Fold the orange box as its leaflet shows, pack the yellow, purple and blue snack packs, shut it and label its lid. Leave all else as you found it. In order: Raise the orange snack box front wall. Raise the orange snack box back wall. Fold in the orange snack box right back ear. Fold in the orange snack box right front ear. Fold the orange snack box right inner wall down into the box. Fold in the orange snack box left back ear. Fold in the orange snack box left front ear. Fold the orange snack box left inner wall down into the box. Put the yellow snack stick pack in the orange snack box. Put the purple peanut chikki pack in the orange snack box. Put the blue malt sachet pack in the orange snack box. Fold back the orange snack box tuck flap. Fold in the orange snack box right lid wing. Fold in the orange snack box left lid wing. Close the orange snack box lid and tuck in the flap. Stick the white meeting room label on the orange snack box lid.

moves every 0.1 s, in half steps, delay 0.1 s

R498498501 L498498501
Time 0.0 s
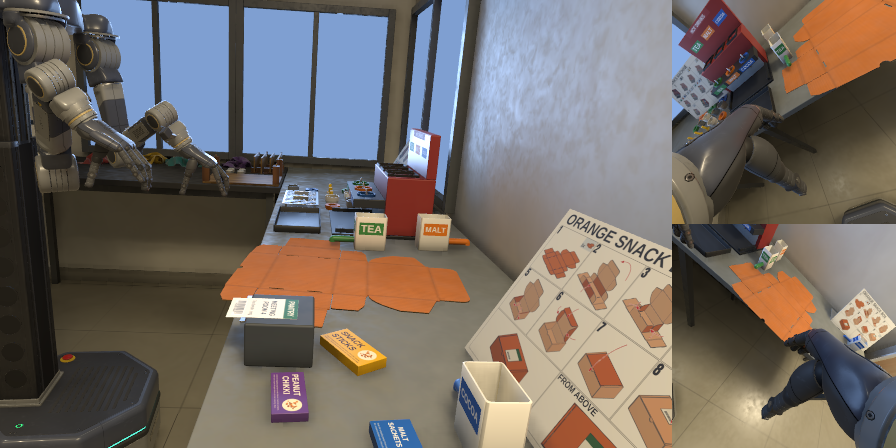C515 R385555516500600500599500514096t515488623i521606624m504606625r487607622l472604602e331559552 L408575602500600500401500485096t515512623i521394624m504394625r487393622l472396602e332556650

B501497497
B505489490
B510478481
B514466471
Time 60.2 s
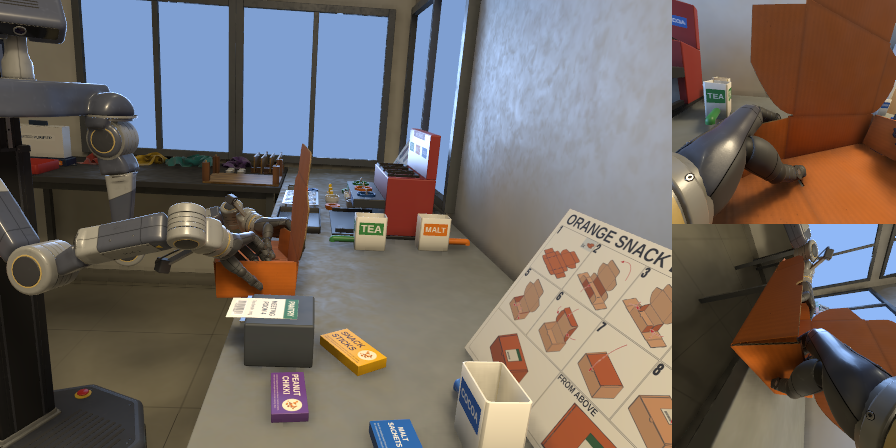C515 R464600499562576519489485598016t516527626i522558623m505557624r487555620l476553608e367588471 L474602559536553423411544488046t522494625i526435625m504429625r488427622l473422609e361614582

hold
hold
hold
Rt503533488i499487494m500487493r502488493l503490495
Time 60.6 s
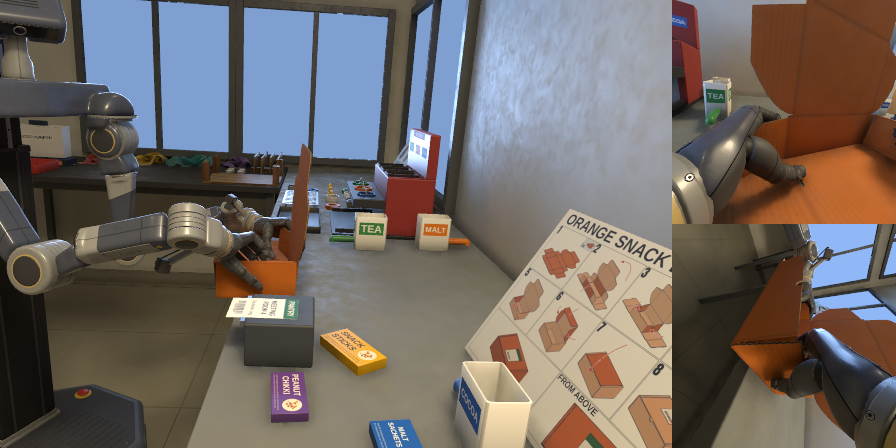C515 R464600499562576519488485598015t516527626i522558623m505557624r487555620l476553608e367588471 L474602559536553423411544488046t522494625i526435625m504429625r488427622l473422609e361614582

hold
Rl504490495
Ri498489495r502489494
Rt503534488m499489494
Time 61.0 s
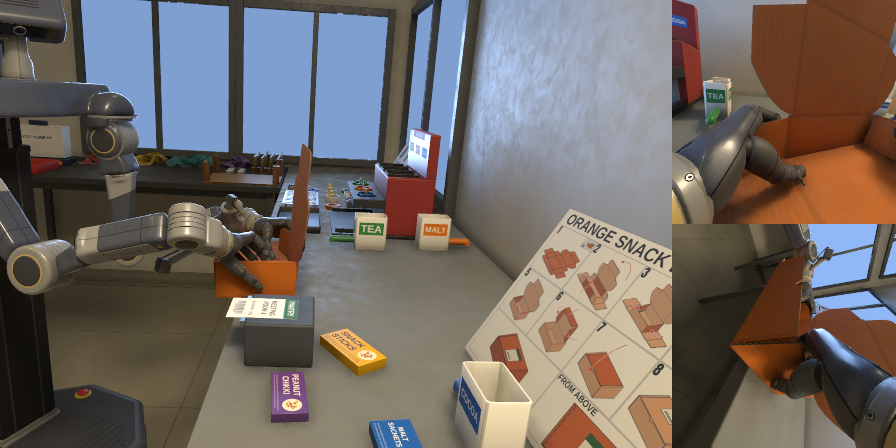C515 R464600499562576519489485598014t516527626i522556623m506555624r487554619l476553607e367588471 L474602559536553423411544488046t522494625i526435625m504429625r488427622l473422609e361614582

hold
hold
hold
hold
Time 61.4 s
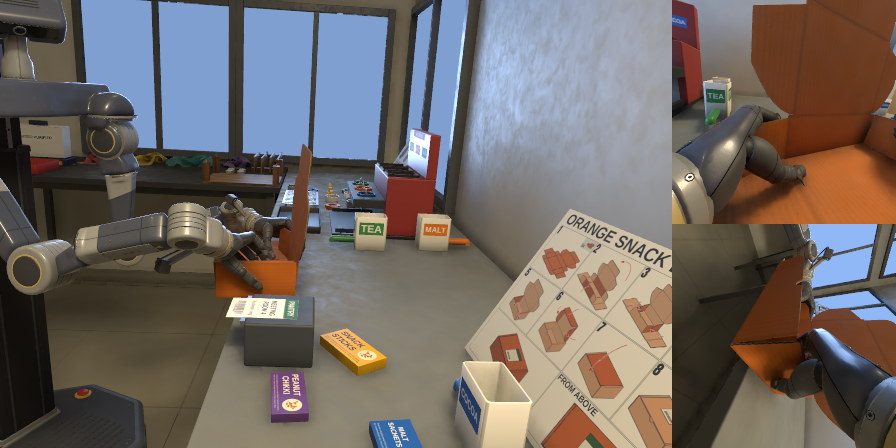C515 R464600499562576519489485598013t516527626i521555623m505555624r487554619l476553607e367588471 L474602559536553423411544488046t522493625i526435625m504429625r488427622l473422609e361614582

Rt503532489i499487494m500487493r503488493l503490495
hold
hold
Rt502533488i499489494m498489493l504490495
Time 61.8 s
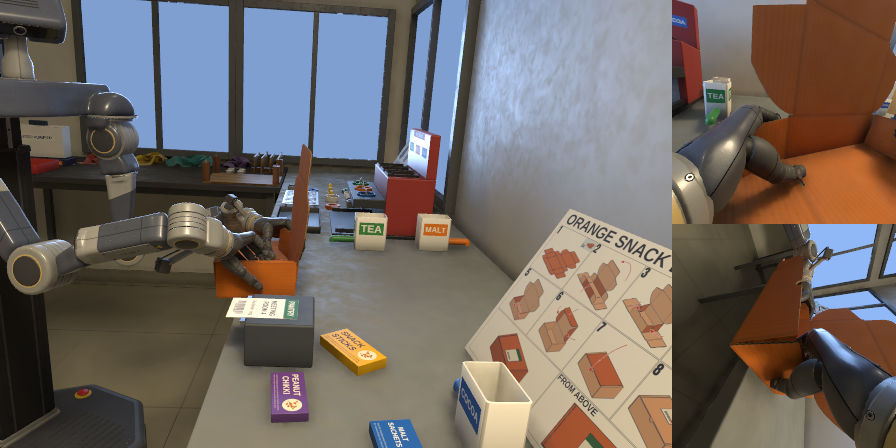C515 R464600499562576519489485598012t517527626i522554622m507554623r489554618l476552607e367588471 L474602559536553423411544488046t522494625i526435625m504429625r488427622l473422609e361614582

Rr500489494
hold
hold
hold
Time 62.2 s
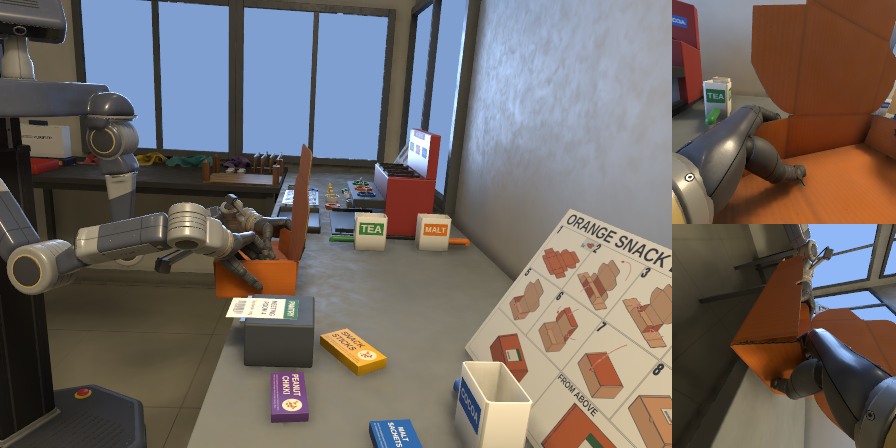C515 R464600499562576519489485598011t516527626i522553621m503553623r488553618l476552607e367588471 L474602559536553423411544488046t522493625i526435625m504429625r488427622l473422609e361614582

hold
Rt502529491i498488493m502488492r502488493
hold
hold
R498500494t502530490
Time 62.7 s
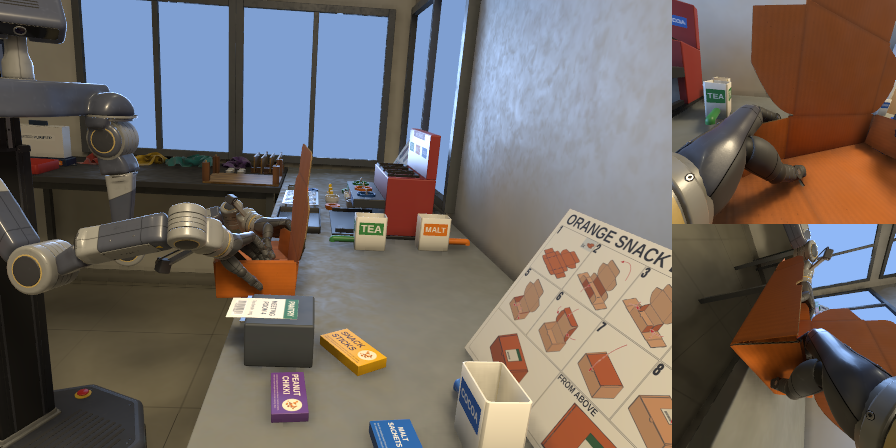C515 R464600499562576519489485598010t516527626i521551620m502552622r489552618l476552607e367588471 L474602559536553423411544488046t522494625i526435625m504429625r488427622l473422609e361614582

Ri500490495
Rm503490494
hold
hold
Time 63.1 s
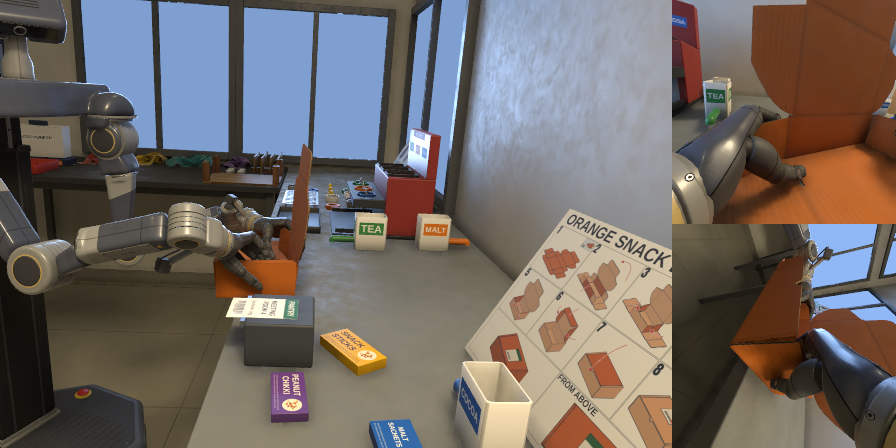C515 R464600499562576519489485598010t517527626i522551620m504552622r489552618l476552607e367588471 L474602559536553423411544488046t522494625i526435625m504429625r488427622l473422609e361614582

hold
R498500494513502500500
R499498492520502502500
R499498492517502501500
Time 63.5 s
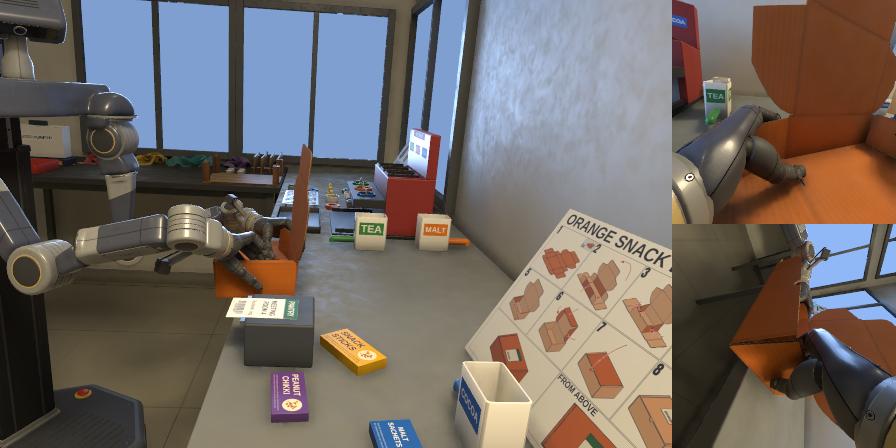C515 R464600499562576521489481598010t517526626i522550620m504552622r489552618l477552607e367588471 L474602559536553423411544488046t522493625i526435625m504429625r488427622l473422609e361614582

hold
hold
Rt500522496i498490494m501492494l500494497
Rt502531491i498488493m501488492r500488493l502489495
Rt502531490l503489495
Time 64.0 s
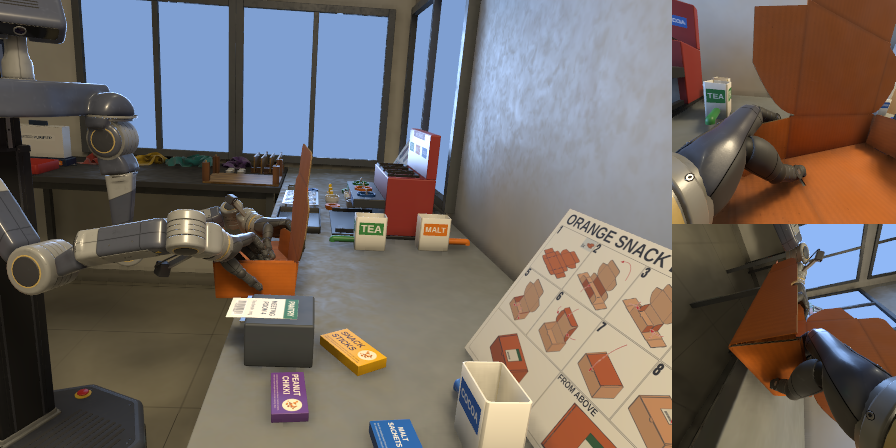C515 R464599499561575524489479597010t516525626i521550620m505551622r489552618l477553607e367588471 L474602559536553423411544488046t522493625i526435625m504429625r488427622l473422609e361614582

Ri500490494
Ri500493495m501492494
hold
hold
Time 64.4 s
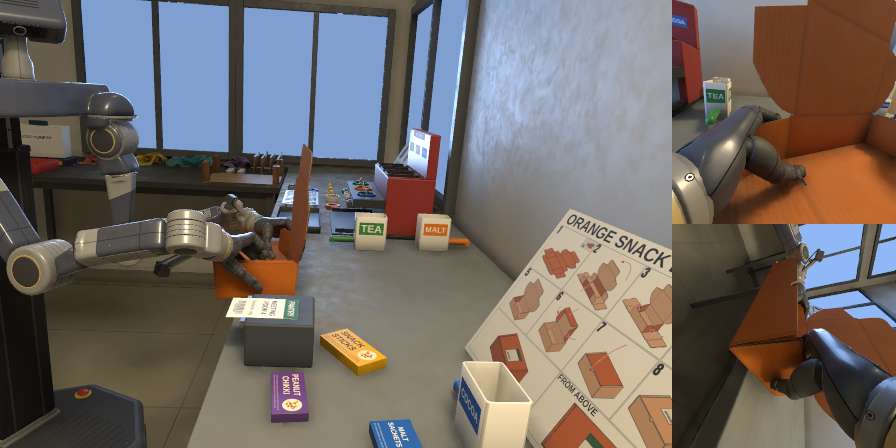C515 R464600499561575524489478597007t516526626i522546618m504548620r487551617l476553607e367588471 L474602559536553423411544488046t522493625i526435625m504429625r488427622l473422609e361614582

hold
hold
Rt502530491i495492494m501489491r503488493l503490495
Rt503531490l503489495
hold
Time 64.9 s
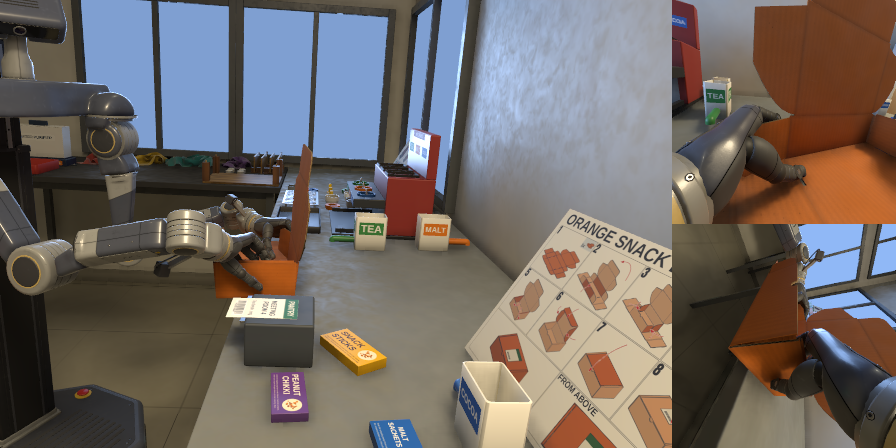C515 R464600499561575524489479597006t515525626i523544617m504547618r485550617l475552607e367588471 L474602559536553423411544488046t522493625i526435625m504429625r488427622l473422609e361614582

Rm501490493
Rl505491495
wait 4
R504506492495500497500t500516497i500508505m499510507r502506504l498507502
R509516489480498496500t501520495i498515508r502505504
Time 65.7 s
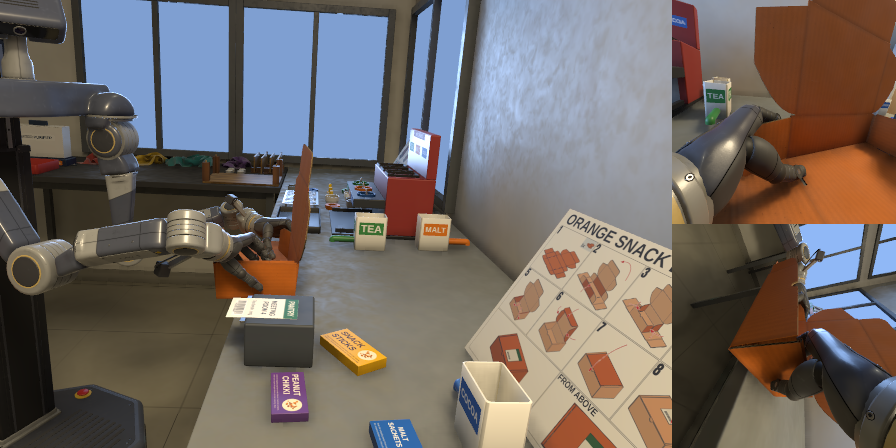C515 R464600499561575524489479597006t515524626i523544616m505546618r485549617l475551607e367588471 L474602559536553423411544488046t522493625i526435625m504429625r488427622l473422609e361614582

R512524486473498496500t501522495i498511506m500506504r502503503
R512526490475496495500i498503502m500499499r501499500
R509528495485498499500t503511497i499503501m501493496r501495498l501499500
R506534498494500502500
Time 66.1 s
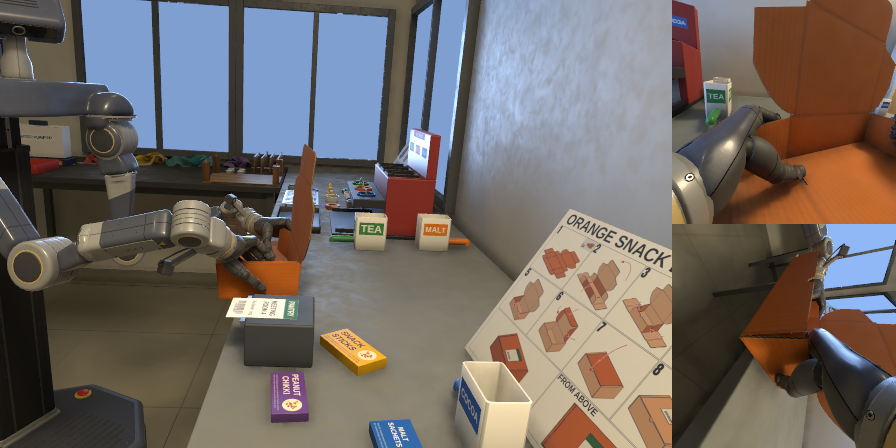C515 R466602496564576512485497599005t514537624i521557624m504557625r487558622l473559609e369586470 L474602560537553424411544488047t521494625i526435625m504429625r488427622l473422609e361614582

R505536496t503508498m500493497l500501500
R505542496t502511497i500498499m500498500r501498499l499501500
R507548496
R507550496
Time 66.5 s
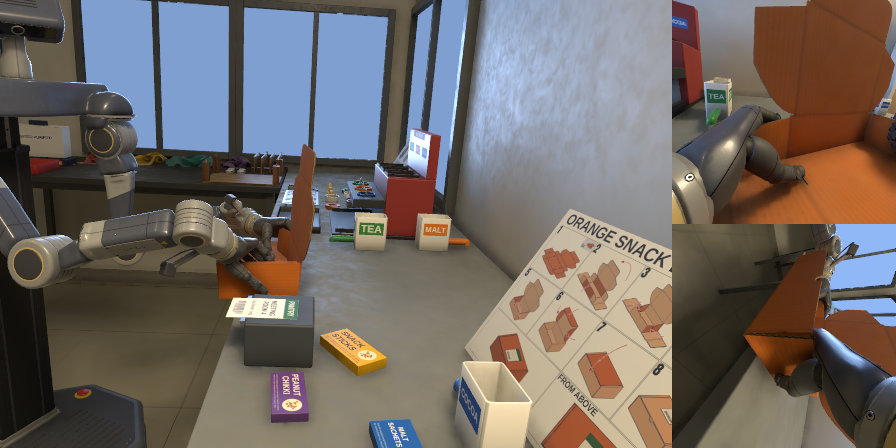C515 R466603496565576510485500599006t514537624i521559624m504557624r487557621l473559609e369585470 L473602560537553424411545488046t521493625i526435625m504429625r488427622l473422609e361614582

R507550496r500499500
hold
hold
R508534498500498500500
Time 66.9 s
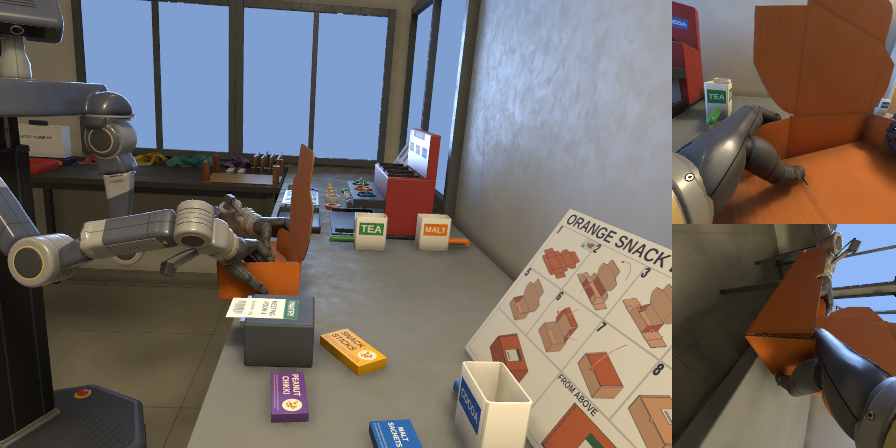C515 R466604496564577509486500599006t512538624i521558624m504558625r487559622l472559609e370585470 L473602560537553424411545488046t520494625i526435625m504429625r488427622l473422609e361614582

R510520499500496500500
R511508501 L505508503502502499500
R508496504 L506508505
R502494512502504499500 L512508511502506499500
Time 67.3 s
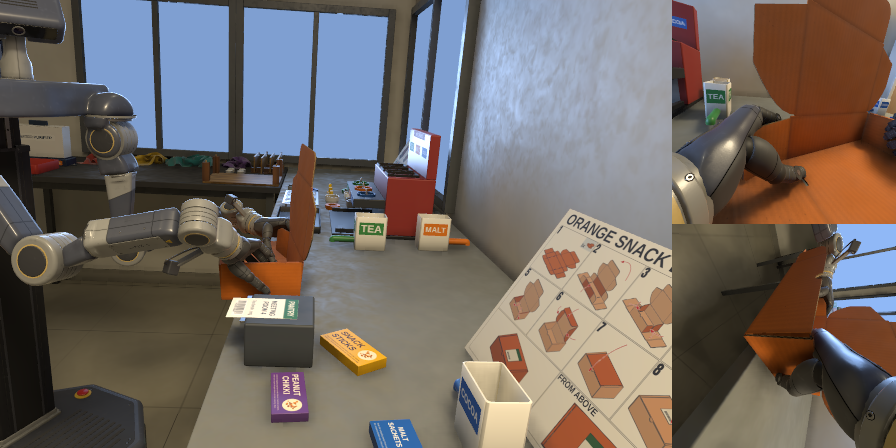C515 R468603496563577509485501599006t513538624i521559624m504559625r487559622l472559609e371583470 L474602560536553423411545489048t522495625i526436624m504429625r488427622l473422609e362614582

R497494522501508497500 L519506519502510499500
R493494530501512497500r501497499 L522506524502514499500
R491496532502514499500 L525508526502514499500
R491498532502514499500 L525508526502514499500
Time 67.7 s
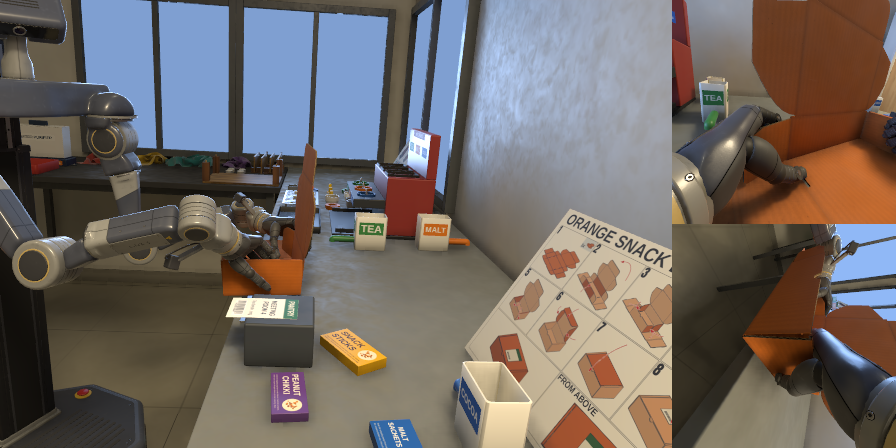C515 R467602501564577504493500600006t513537624i521558624m504558625r488559622l472560609e369587473 L479602564529553420410544497048t522496625i526436624m504429625r488427622l473422609e372612582

R492498528499512498500r500497499 L524506522501512497500
R495500516499508498500t502511496 L515506514501508497500
R498500507
hold
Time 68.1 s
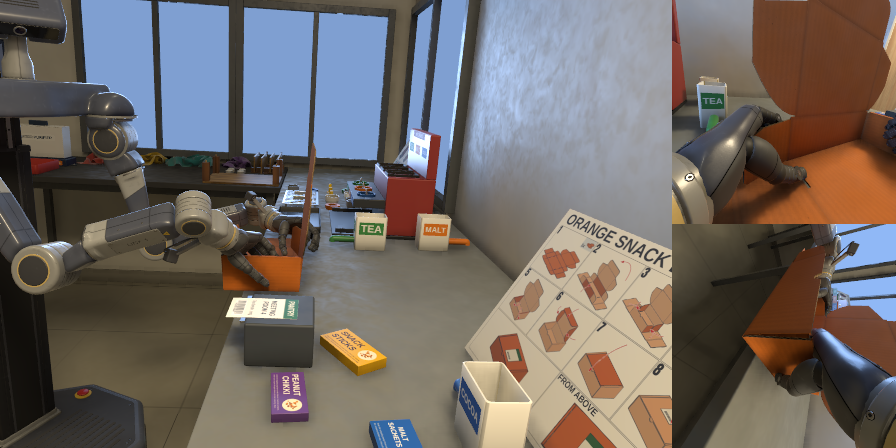C515 R466603504564577500499501600006t513538624i521558624m504558625r487559622l472560609e367590474 L482602567524553419411545503048t522496625i526436624m504429625r488427622l473422609e378610584

R497498499502500499500 L498508501
R499498498t501508498i500499500m500497499r500498499
R502498499502498499500t500503499m500499500r500499500
R504498501502494499500t500499500i500501500m500501500r500501500l500501500
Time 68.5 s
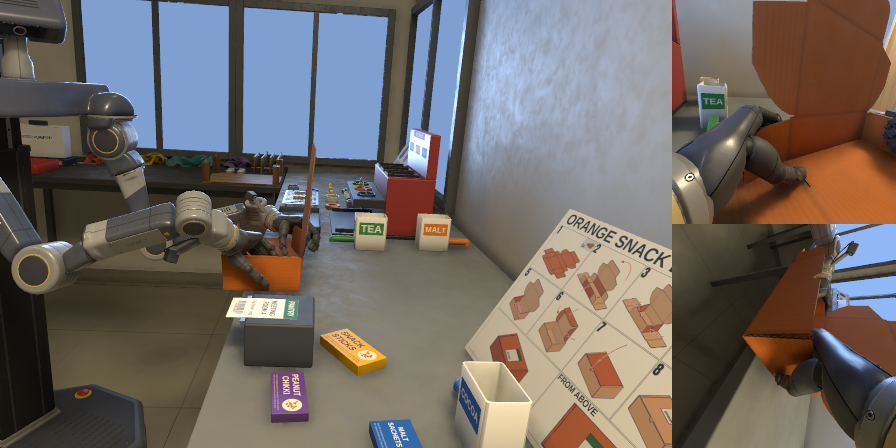C515 R466602505564577501499500600006t513537624i521558624m504559626r487559622l472560609e367590475 L482602567524553419411545503048t522496625i526436624m504429625r488427622l473422609e378610584

R504500501502492499500t500498500i500502500m500502500r500502500l500502500
R504496501499492498500t500497500i500504500m500504500r500504500l500504500
R502472499t500497500i500505500m500505500r500505500l500505500
R500448500500498500500t501487500i500513501m500512500r500512499l499513500
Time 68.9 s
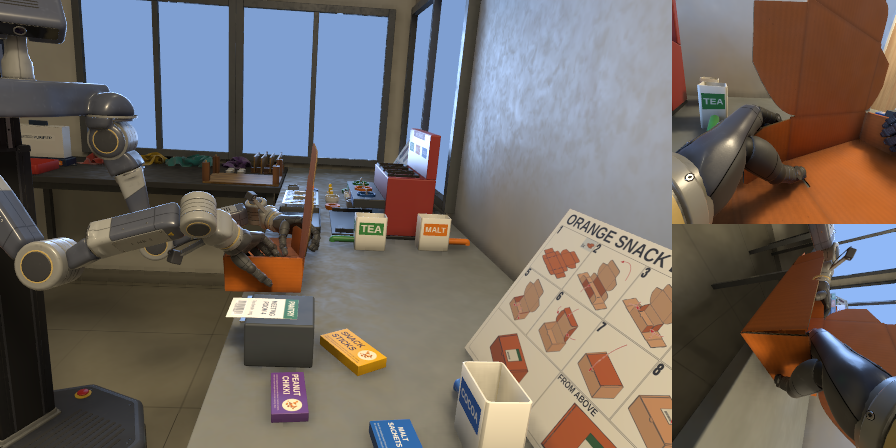C515 R468601505564576504494500600012t513534624i521561624m504562626r487562622l473563609e369587474 L482602567524553419411545503048t522495625i526436624m504429625r488427622l473422609e378610584

R500436500t501479500i500521501m500517500r500517499l500516500
R498436501t501474500i500527501m500519500r500522500l499521501
R498436501t501473500i500528500m500522500r500525500l499524497
R497440499t501477500i500521500m500526500r500524500l500521494
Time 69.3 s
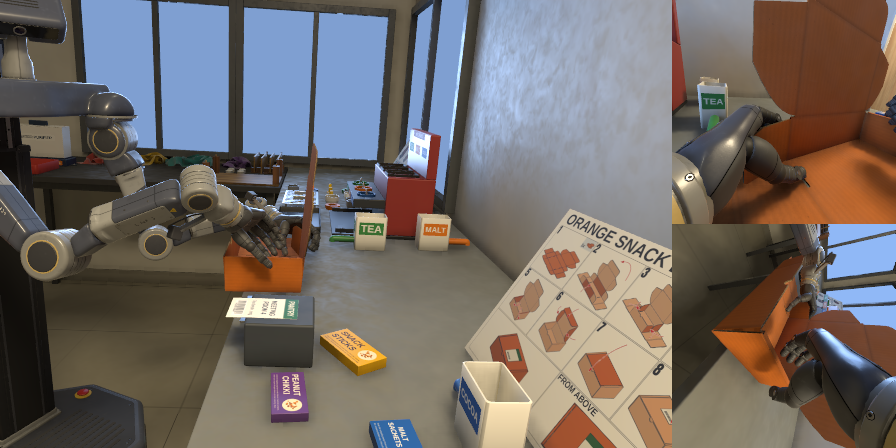C515 R468586505564576504493500600067t514506625i521592626m504585626r487588622l471589609e374581473 L482602567524553419411545503048t522495625i526436624m504429625r488427622l473422609e378610584

R497462499t501483499m500522499r500516499l502512495
Rt500490498i500506499m500513499r500509499l501508496
Rr500505500l500505497
hold
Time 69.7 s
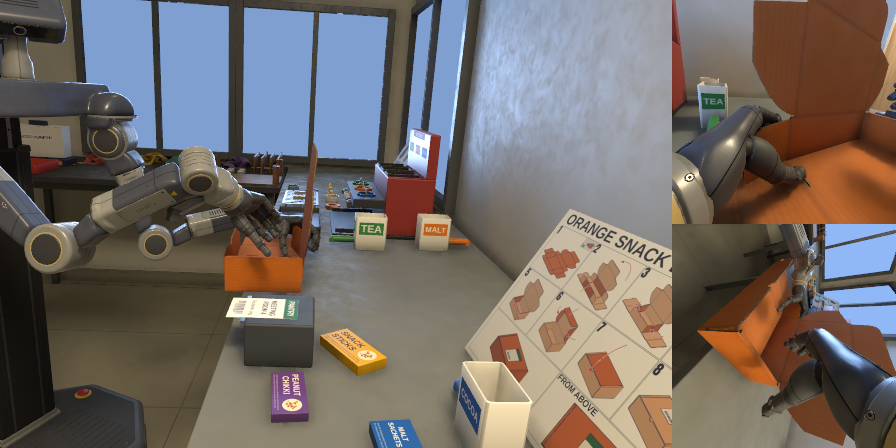C515 R468581505564577504493500600096t515489623i521605624m504606625r487605622l472603603e375579473 L482602567524553419411545503048t522495625i526436624m504429625r488427622l473422609e378610584

hold
R504496532501500510500t500506501i500498501m500497500r500498500l500497502
R510492564504498518500t500515501i500490501m500489500r500489500l500491504
R512492578504498520500t500515501i500488501m500488500r500489500l500490505
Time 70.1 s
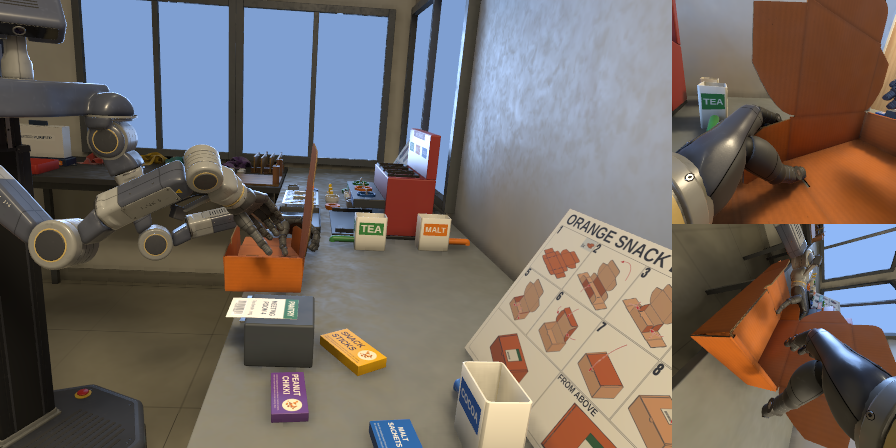C515 R469581511559581506492498600092t515495624i521602625m504602625r487603622l473599605e378574476 L482602567524553419411545503048t521495625i526436624m504429625r488427622l473422609e378610584

R510498570504498518500t500506500i500488500m500488500r500489500
R506520551502498514500t500504500i500497500m500495500r500496500l500496502
R503546530501500508500i500496500m500495500r500496500
R502566512501500504500t500506500i500499500m500499500r500496500
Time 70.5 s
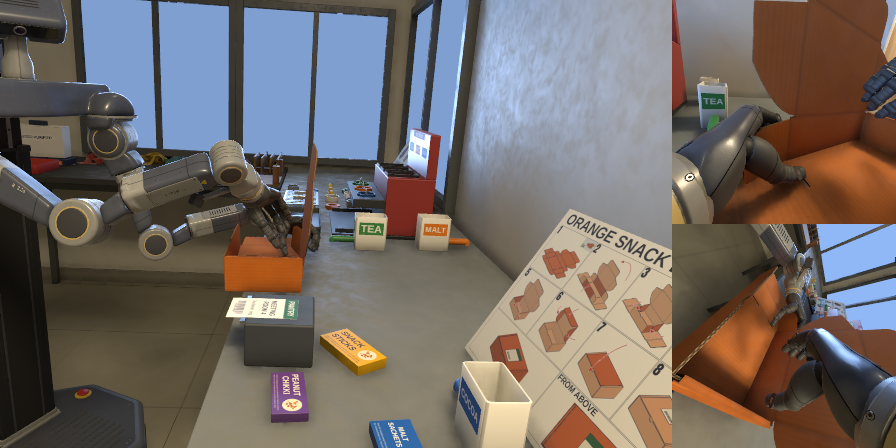C515 R470584523550586508492496600074t515503624i521592626m504592625r487593622l473592608e381569482 L482602567524553419411545503048t521495625i526436624m504429625r488427622l473422609e378610584

R499578503t500513500i500495500m500498500
R497578499t500502500i500499500
R497570499t500496500i500499500m500498500
R498552501m500499500
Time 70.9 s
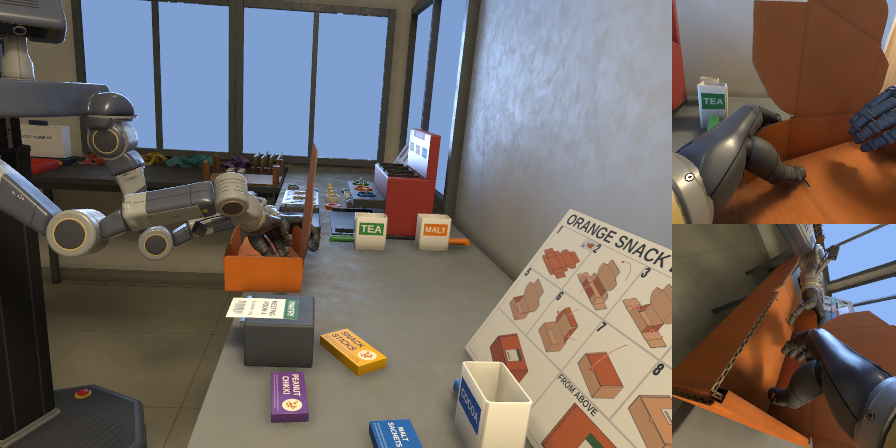C515 R471600524549587508492495600063t515511624i521588626m504590625r487589622l473591609e379574483 L482602567524553419411545503048t521495625i526436624m504429625r488427622l473422609e378610584

R498534501
R497516499
hold
Rt503499500
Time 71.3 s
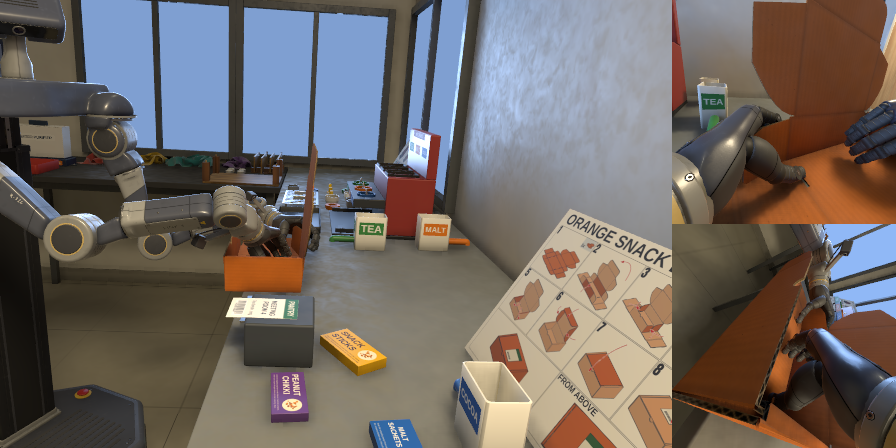C515 R470605524550586508492495600068t512505624i520588625m504589625r487589622l473591609e377577483 L482602567524553419411545503047t521495625i526436624m504429625r488427622l473422609e378610584

Rt504499500
Ri502500500 L500506500t493495499i497487501m500488500r500489500l500491500
Rt505499501 L500494506503500501500t492503499i496472501m500483500r500485501l500484498
L500482513505498503500t491512499i496468501m500476500r500479500l500481496
Rt505499501 L499474515507496502500t492516499m500483500r500484499
Rt505499500i501501500 L497474518507496502500t496513498r500489499
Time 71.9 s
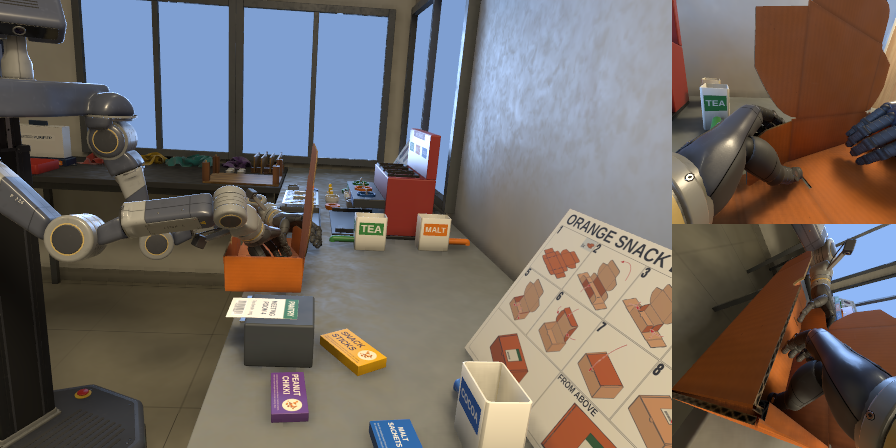C515 R471605524550586508492495600068t513505625i521588625m504589625r487589622l473591609e377577483 L482600569524555420410543503079t514501625i522406626m504408626r488408622l472404607e380609584

L491482526508494504500t501503499
Rt506499500 L486494534511492507500t503498501
L483504539515492508500t503497501
L481506540516492510500
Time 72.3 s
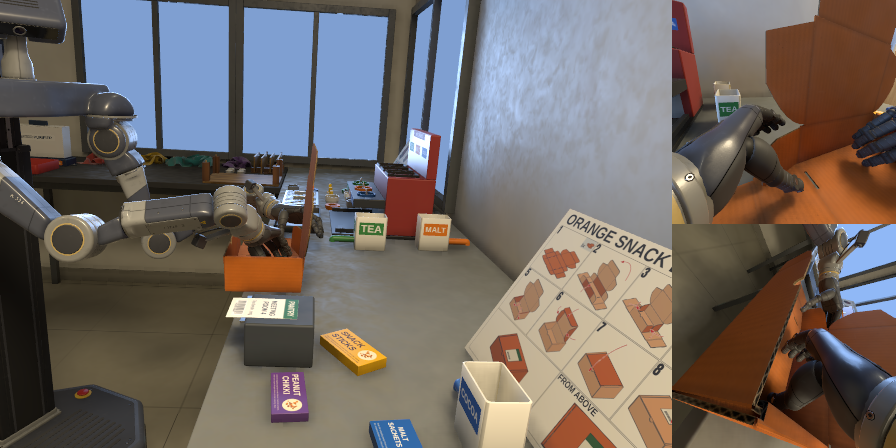C515 R471605524550586508492495600068t514505624i521588625m504589625r487589622l473591609e377577483 L480597574526561425409540501090t513507624i521402626m504402626r488401622l472401605e380609585

L480504536518490511500
Rt507498500 L480504529523490512500
L480502515530492514500
L480500502537492518500
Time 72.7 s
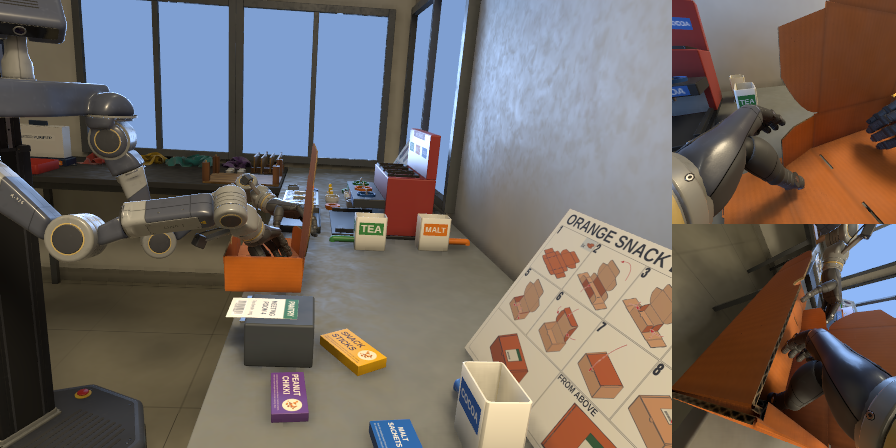C515 R471605524550586508492495600068t514505624i521588625m504589625r487589622l473591609e377577483 L476599583526573436406533500088t514505624i521402626m504402626r488401622l472401605e379609587

L479500492544490520500
Rt507499501 L477500486546490519500
Rt508499501 L474500485544492520500
R497516497 L468500485542496518500
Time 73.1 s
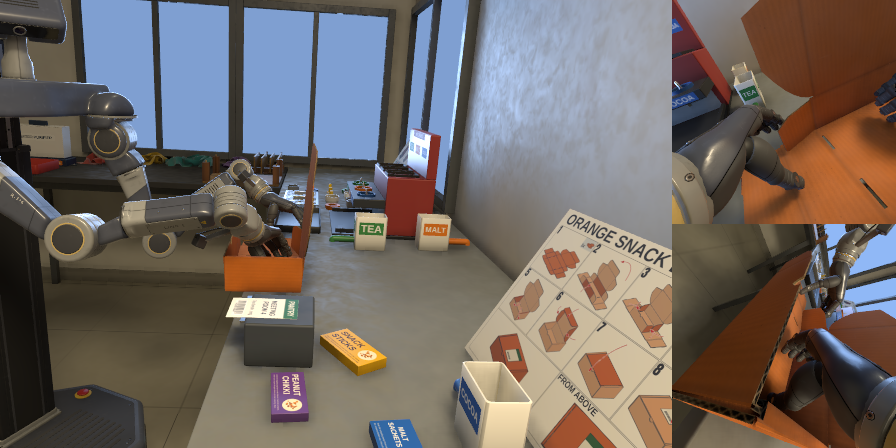C515 R471605524550586508492495600068t514505624i521588625m504589625r487589622l473591609e377577483 L470600583517593467402518501088t514505624i521402626m504402626r488401622l472401605e382609586

Rt508498500 L454498481530504509500
L442496475517512501500
Rt508498500 L447498465511518496500
L458500455506522494500
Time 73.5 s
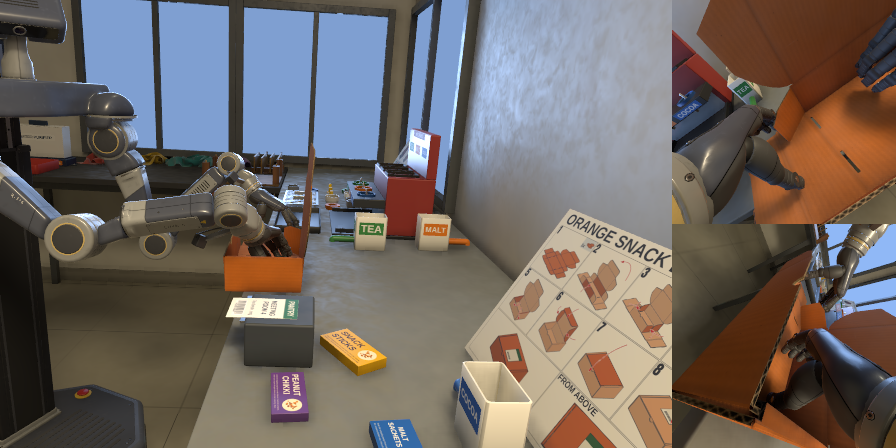C515 R471605524550586508492496600069t514505624i521588625m504589625r487589622l473591609e377577484 L461600580511598485401512506088t514505624i521401626m504402626r488401622l472401605e379610585

Ri500502500 L475500447506522494500
L493500444506522494500
Rt509498500 L511502442506522494500i500501499
L524502442505514496500
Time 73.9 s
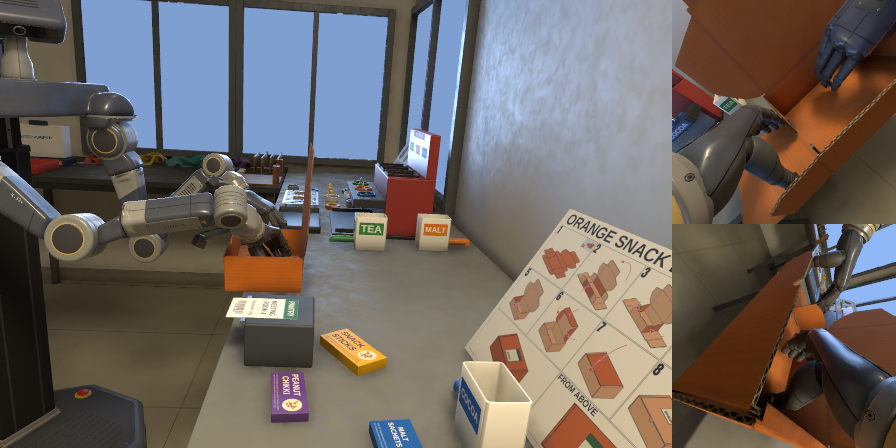C515 R471605524550586508491496600069t514505624i521589625m504589625r487589622l473591609e377577484 L456600570514598489404516523088t514505624i521401626m504402626r488401622l472401605e374611584

L535502438508488499500
L537500440508464499500i501498500
Rt509499500 L523498461506472498500
Ri501501500 L508498487
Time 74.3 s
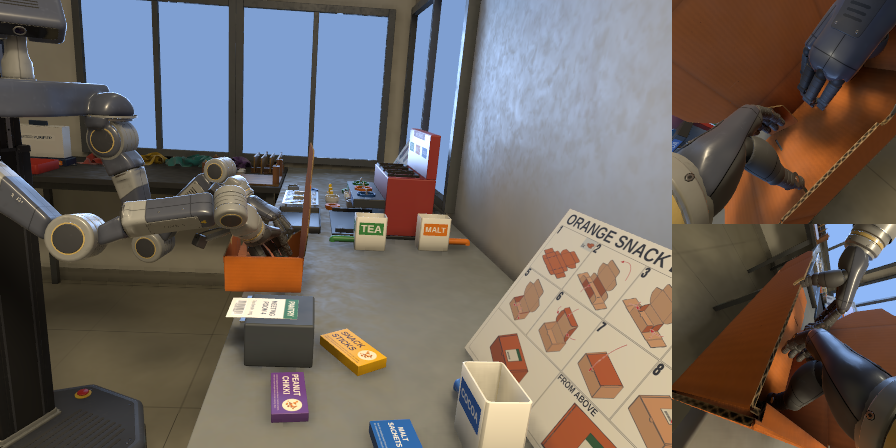C515 R471605524550586508491496600069t514505624i521589625m504589625r487589622l473591609e377577484 L463601557515599495403516517088t514505624i521402625m504403626r488401622l472401605e379610581

L502500499500498500500m500498499
Rt510498500
hold
Lm500498500
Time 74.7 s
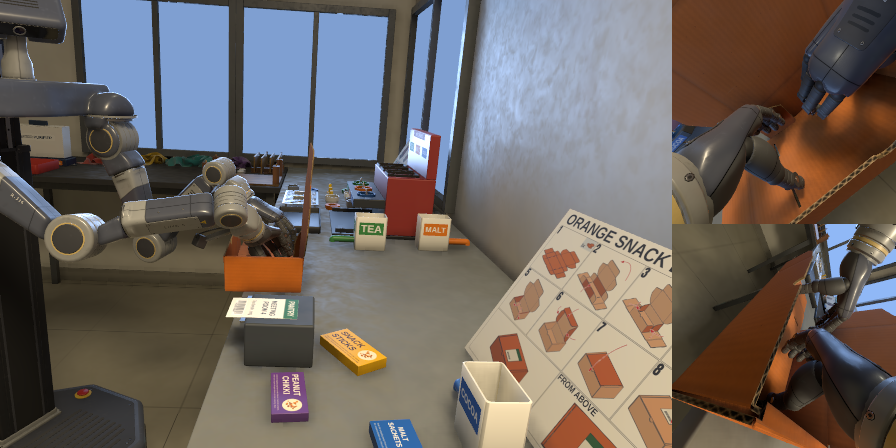C515 R471605524550586508491496600069t514505624i521589625m504589625r487589622l473591609e377577484 L464601555516599497402516513088t514505624i521401625m504402625r488401622l472401605e380609580

Lm500498500
hold
Ri501500500 L503500501m500498500
hold
Rt510498501 L500500500m500498500
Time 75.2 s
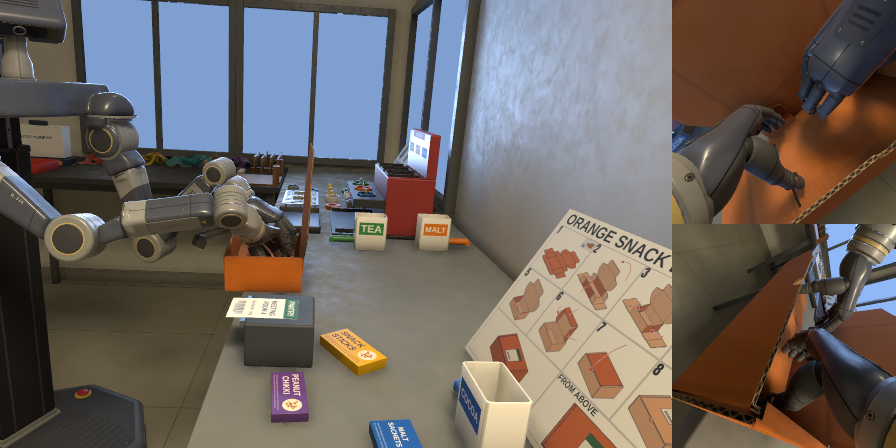C515 R471605524550586508491496600069t515505624i521589625m504589625r487589622l473591609e377577484 L464601556516599497402516513088t514505624i521401625m504402625r488401622l472401605e380609580

hold
hold
L475500533496518501500
Rt506498500i500499500 L454500565490532501500
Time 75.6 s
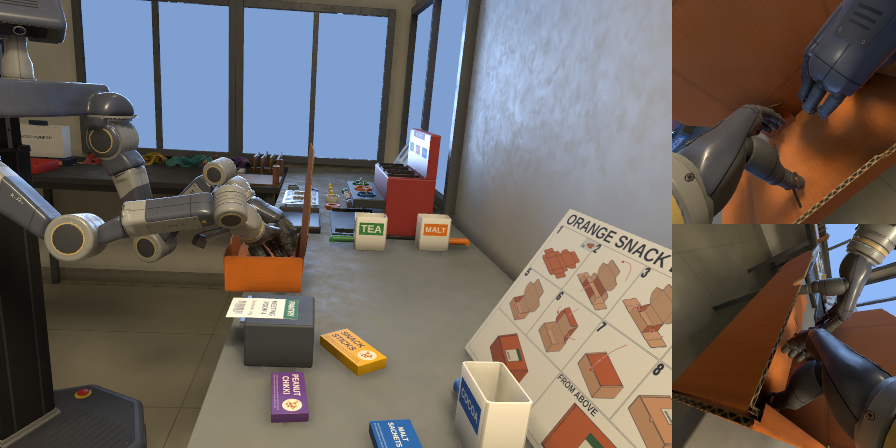C515 R471605524550586508492496600069t515505625i521589625m504589625r487589622l473591609e377577484 L463601556515599496402516515089t515505624i521401625m504401625r488401622l472401605e378610581

Rt502505500i499496500m500498500 L457498577488516502500
Rt501511500i499493501m500496500 L471498574491494505500m500501500
Rt502515500i500492501m500496500 L486498576495490506500
Rt502512500i501493500 L492498580499496503500
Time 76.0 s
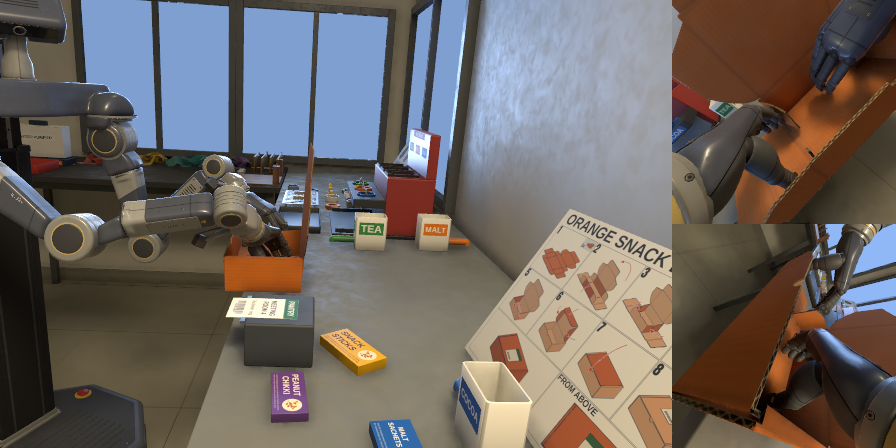C515 R471605524550586508492496600068t513505625i520589625m504587625r487589622l473591609e377577484 L456600571513598488404516522089t515505624i521401625m504400625r488401622l472401605e374611584

Rt503506500i501495500m500501500 L481500584501510497500
Rt503501500i501497500 L465502582504524492500
Rt503499500i501499500m500502500 L448504569504530486500
Rt503497500i501500500 L434508550500528481500
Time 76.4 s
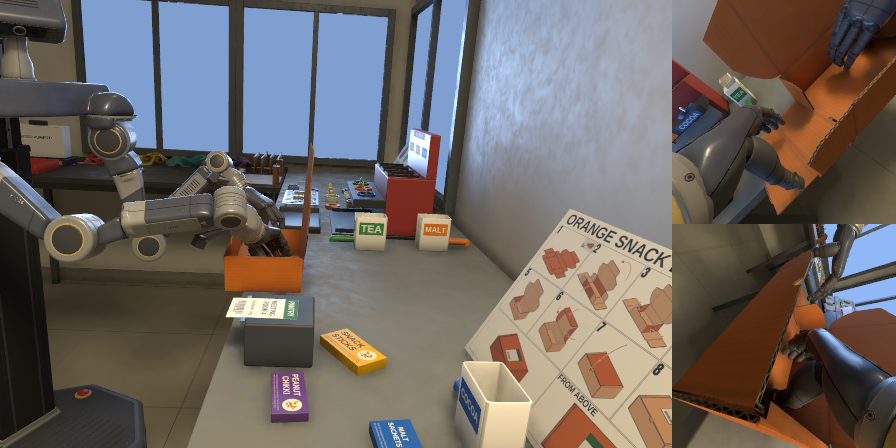C515 R471605524550586509492495600059t512512624i520587625m504586625r487589622l473591609e377577483 L452600588514598487406517528089t514505624i521401625m504401625r488401622l472401605e373612587

Rm500501500 L419514528495528478500
Rt504496500i501501500m500501500 L408518508490528476500
L410520495490526476500
Rm500501500 L422518485491522478500
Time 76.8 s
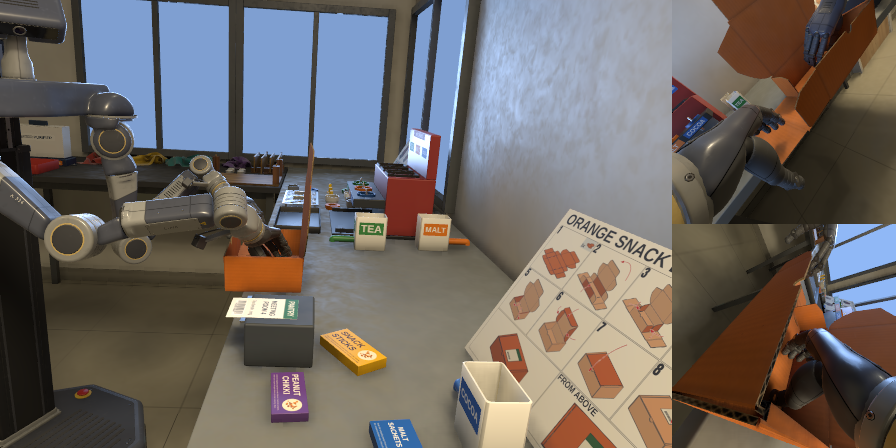C515 R471605524550586509492495600061t511511624i520586625m504587625r487589622l473591609e377577483 L435603596527594480418534546089t515505624i521401625m504401625r488401622l472401605e358614585

Rt504496500 L450512470493516485500
Ri501502500 L486504456496508495500
L530494457501506504500
Rt504495501 L564488469504506513500
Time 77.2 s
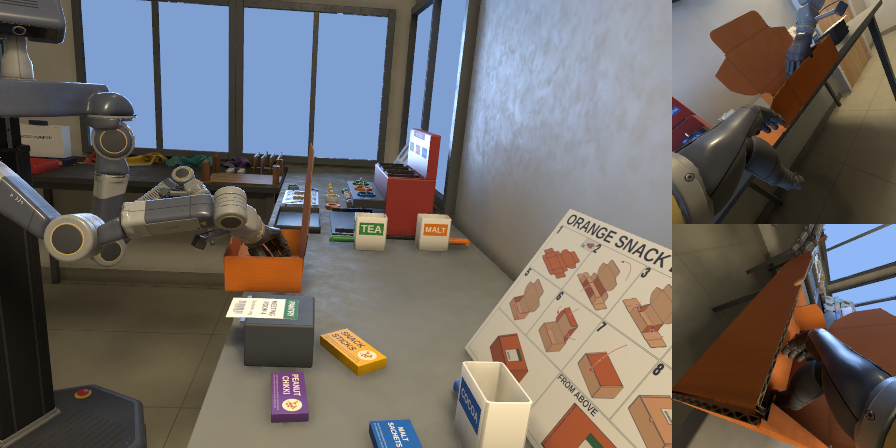C515 R471605524550586509492495599061t511511624i520586625m504588625r487589622l473591609e377577484 L425605588535590472428545554089t515505624i521401625m504401625r488401622l472401605e346614579

L574484476508506518500
L566484477508506518500
L555486468505506517500
L545488456502506514500
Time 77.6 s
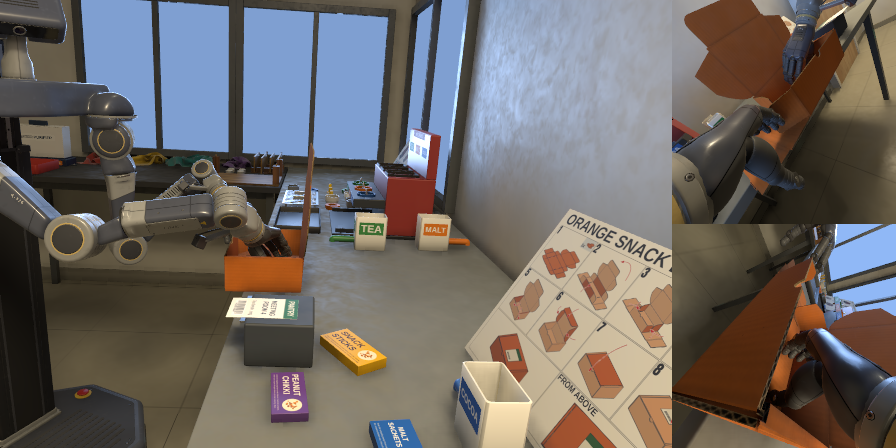C515 R471605524550586509492495600062t511511624i520586625m504588625r487589622l473591609e377577484 L438603584523594475427534559088t515505624i521401625m504402625r488401622l472401605e361614585

L531494446499506509500m499499500
L519498441495504504500
L501500439494504502500
L487502439494502502500i500498500
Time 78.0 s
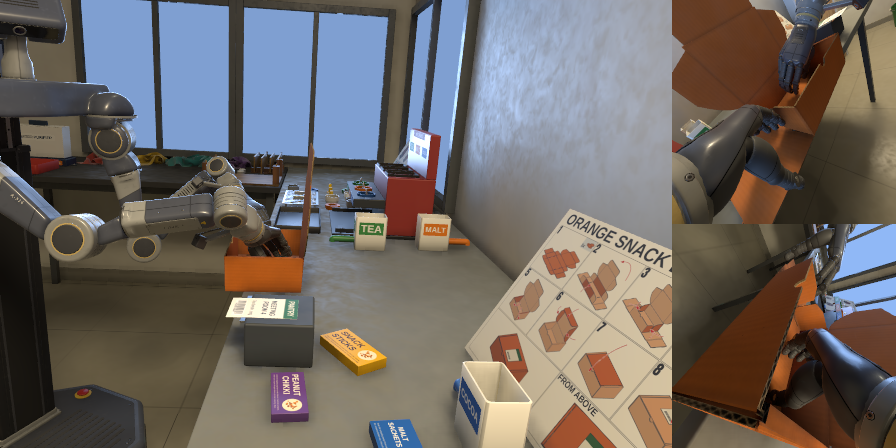C515 R471605524550586508492495600062t511511624i520586625m504588625r487589622l473591609e377577484 L446601573514595473427528562088t515505624i521403625m504401625r488401622l472401605e369613587

L471502442498498501500
L460502448504494499500i500498500m501500500
L471502469504494499500
L488500489
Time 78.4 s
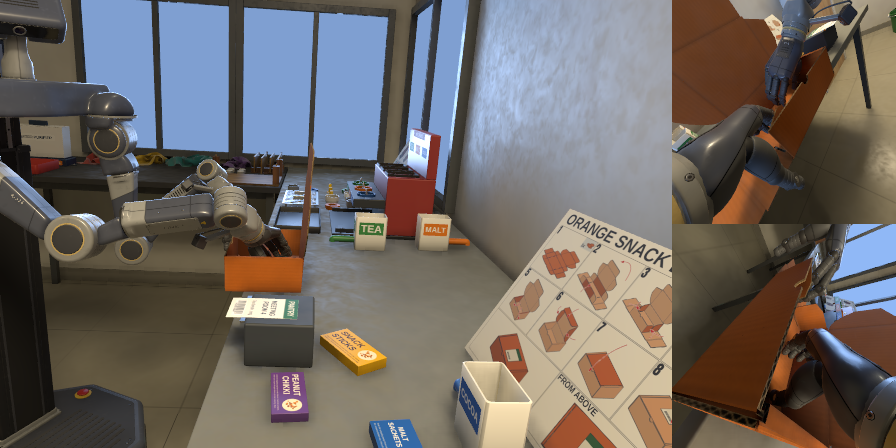C515 R471605524550586508492495600062t511511624i520586625m504588625r487589622l473591609e377577484 L440602561514595473426528561089t515505624i521401625m504401625r488401622l472401605e362614584

hold
hold
Li500501500
hold
L512494511500502500500
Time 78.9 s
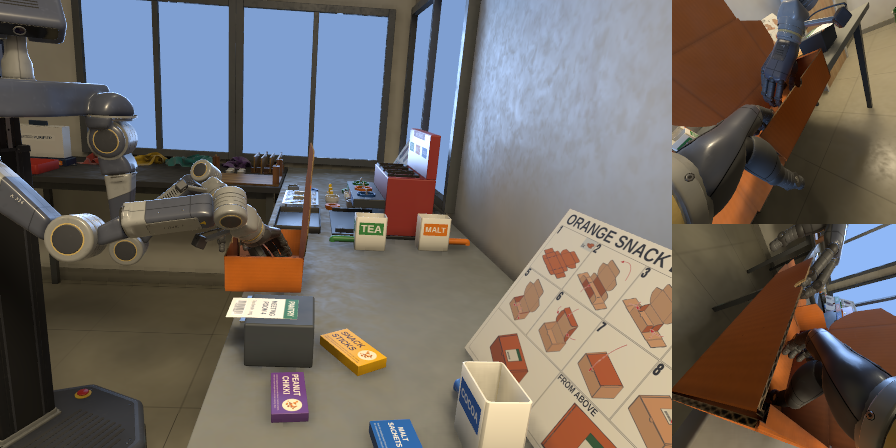C515 R471605524550586508492495600062t511511624i520586625m504588625r487589622l473591609e377577484 L439602559514595473425528560089t515505624i521400625m504401625r488401622l472401605e360614584

L533482531498506501500i501501500
L539466549498508501500
L526452557503504501500
L507452561503498497500
